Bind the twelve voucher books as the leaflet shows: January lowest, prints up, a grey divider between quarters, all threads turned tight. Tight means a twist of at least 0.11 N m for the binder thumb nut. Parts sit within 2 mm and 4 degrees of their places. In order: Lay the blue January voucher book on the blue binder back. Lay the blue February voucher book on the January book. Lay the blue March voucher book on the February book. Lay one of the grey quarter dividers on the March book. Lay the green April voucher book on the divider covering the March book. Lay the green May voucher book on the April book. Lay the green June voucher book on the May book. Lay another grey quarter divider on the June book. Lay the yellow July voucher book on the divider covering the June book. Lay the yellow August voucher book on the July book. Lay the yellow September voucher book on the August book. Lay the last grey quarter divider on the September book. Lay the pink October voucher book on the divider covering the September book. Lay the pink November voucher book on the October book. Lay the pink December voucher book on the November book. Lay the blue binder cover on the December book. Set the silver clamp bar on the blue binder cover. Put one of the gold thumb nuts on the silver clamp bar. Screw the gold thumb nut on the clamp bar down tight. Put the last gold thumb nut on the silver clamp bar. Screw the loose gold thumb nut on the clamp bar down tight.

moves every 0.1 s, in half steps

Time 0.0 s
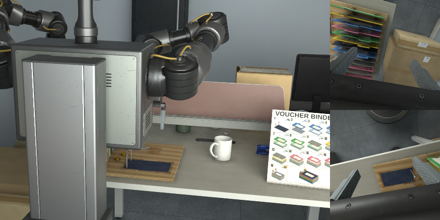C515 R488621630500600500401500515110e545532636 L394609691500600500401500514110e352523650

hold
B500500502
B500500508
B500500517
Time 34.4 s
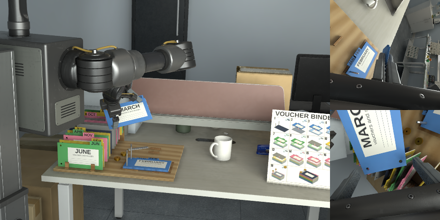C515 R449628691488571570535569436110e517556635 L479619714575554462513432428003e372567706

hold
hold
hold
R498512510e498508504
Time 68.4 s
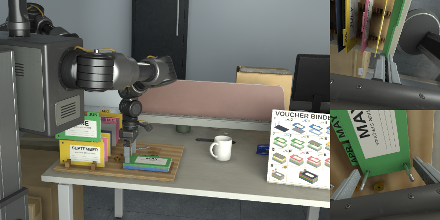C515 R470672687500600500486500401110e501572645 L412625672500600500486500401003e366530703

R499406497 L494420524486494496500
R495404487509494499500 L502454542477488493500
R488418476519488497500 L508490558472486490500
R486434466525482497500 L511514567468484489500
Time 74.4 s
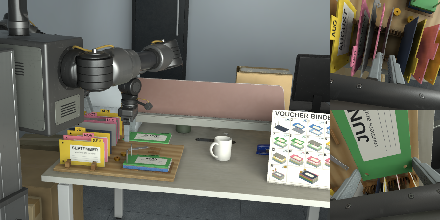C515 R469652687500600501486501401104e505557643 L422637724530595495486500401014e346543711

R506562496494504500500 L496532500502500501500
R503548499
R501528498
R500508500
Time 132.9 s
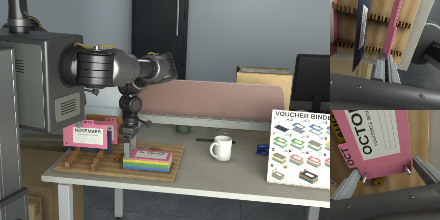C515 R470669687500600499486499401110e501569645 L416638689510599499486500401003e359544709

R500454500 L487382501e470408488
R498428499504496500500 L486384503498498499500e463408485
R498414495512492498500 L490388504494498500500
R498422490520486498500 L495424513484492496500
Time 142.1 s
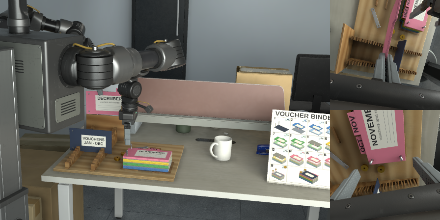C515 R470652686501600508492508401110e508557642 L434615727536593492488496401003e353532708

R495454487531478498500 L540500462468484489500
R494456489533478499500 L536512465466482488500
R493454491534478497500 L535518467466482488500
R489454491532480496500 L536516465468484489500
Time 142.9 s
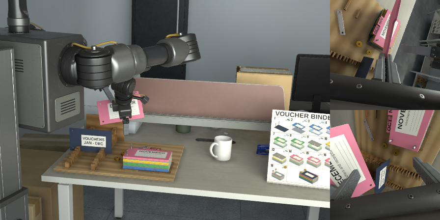C515 R462633685495584554523554419110e520549631 L450620711555574461509449414003e355551711

R439472527534478497500e488516512 L534516466468484489500
R436472528531480498500 L533512468470484488500
R447478523525484497500 L526510474475486492500
R461484516518488499500 L518506482481490494500
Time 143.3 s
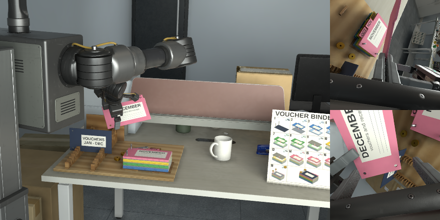C515 R452629689490573568533567433110e517553634 L456623706563563455513434426003e354563711

R479492509511492500500 L511502489
hold
hold
hold
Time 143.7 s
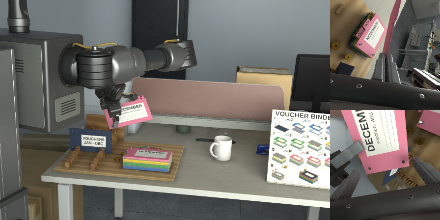C515 R449628691487569571536570438110e518555634 L457623705565560453513431429003e354565711

hold
hold
hold
R498502499 L500500500
hold
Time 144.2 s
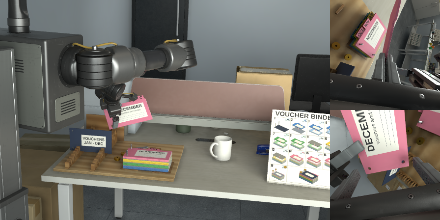C515 R449628691487570571536570438110e518555634 L457623705565560453513431429003e354565711

hold
hold
R500510511
R498520521500502500500
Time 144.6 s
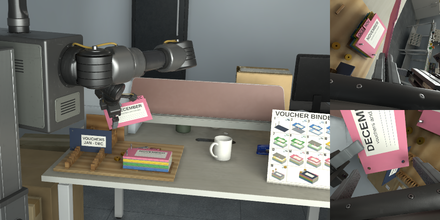C515 R449629691487570571536570438110e518556634 L457623705565560453513431429003e354565711

R498522521 L500500500
R496514514
R499508508
R498504504
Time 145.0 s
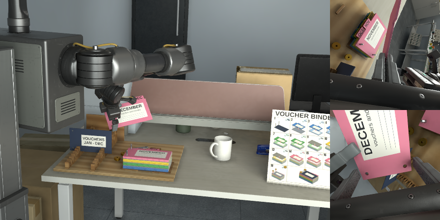C515 R448632694488570571535570437110e517560635 L457623705565560453513431429003e354565711

R499502502
hold
hold
R500500500500500500485
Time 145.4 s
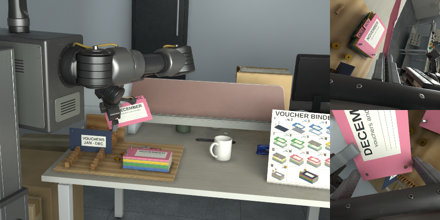C515 R448632695488570571535570437110e516560635 L457623705565560453513431429003e354565711

hold
hold
hold
L500500500498500499511
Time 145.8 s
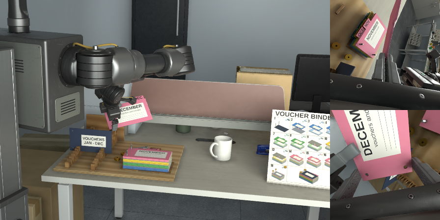C515 R448632695488570571535570437104e517560635 L457623705565560453513431429003e354565711

hold
hold
hold
hold
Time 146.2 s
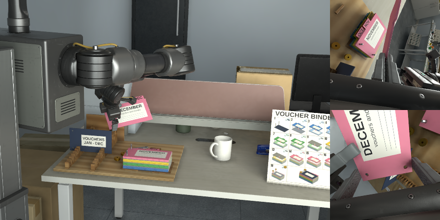C515 R448632695488570570535570437104e516560635 L457623705565560453513430429003e354565711

hold
L497498501
L485486509
R501500498 L468474519502500501500
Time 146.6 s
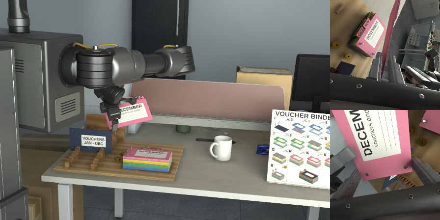C515 R448632695488570571535570437104e517560635 L456622706565560453513430429014e353565711

R505504498496504500500 L448468526509504504500
R510508496487508501500 L435474525517510507500
R522514494478514502500 L438492513525516513500
R530520491471520503500 L446514499530518517500
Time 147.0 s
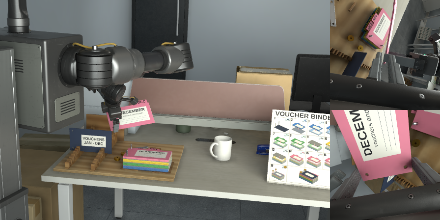C515 R451635694491577563529563428104e515558636 L443618710558569457511441420014e346556712

R533524488466522503500 L456524492534520518500
R535524489466522503500e482474518 L456524490534520518500
R533524488464522502500 L456522492534520518500
R531524487464522502500 L454522492532520516500
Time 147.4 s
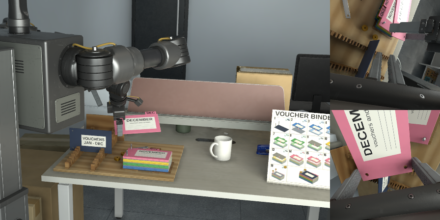C515 R458640692498590543515543411104e512554639 L435623708543585468505463407014e346547712

R531522489466522503500 L455522494532520516500
R531522487466522503500 L455522494534520518500
R531522487467522501500 L457522495534520518500
R531522487467522501500 L457524495534520518500
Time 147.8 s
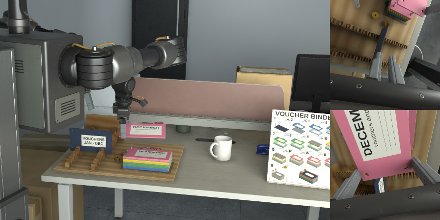C515 R464645689501598521499521402104e509554641 L425628707529594484495485401014e347540711

R530524486466522503500 L458540496531518515500
R527528487469520502500 L463556495525514513500
R521542491476514501500 L476564496516510509500
R512558496485508500500 L490558498
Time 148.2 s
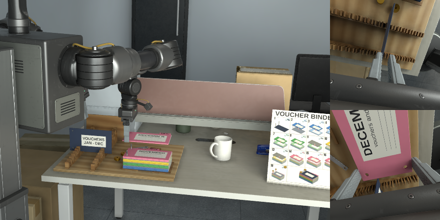C515 R469652687500600501487501401104e505557643 L419639706521598497486500401014e349541711

R505560498 L497536501
R503548499500502500500
R501526498
hold
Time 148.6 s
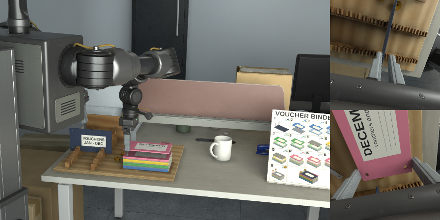C515 R470660687500600500486500401104e503564644 L419642707521598497486500401014e350545711

R498500499
hold
hold
R500504500 L500514500
